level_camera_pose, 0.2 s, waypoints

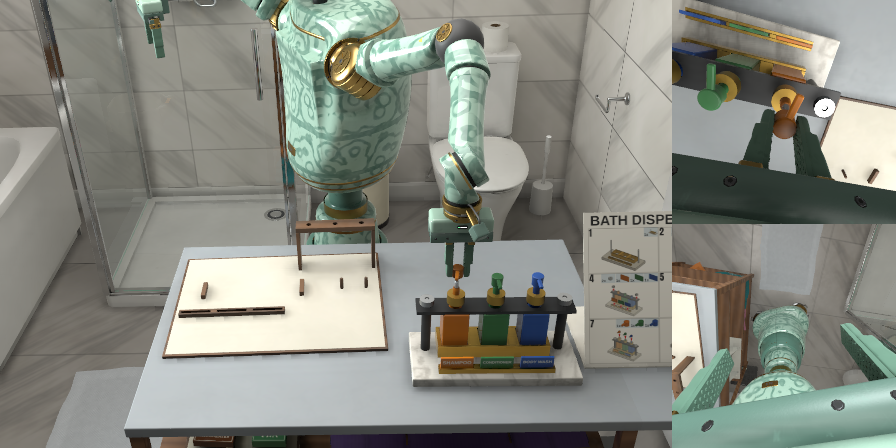R -465 593 1815, 0 100 0, -36 0 93, 110. L 199 821 1153, 0 100 0, -100 0 1, 21. Base. Camera 1032, -2 53 85, 100 3 0
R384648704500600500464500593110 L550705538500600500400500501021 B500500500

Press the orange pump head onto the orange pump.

L550705538500600500400500498011
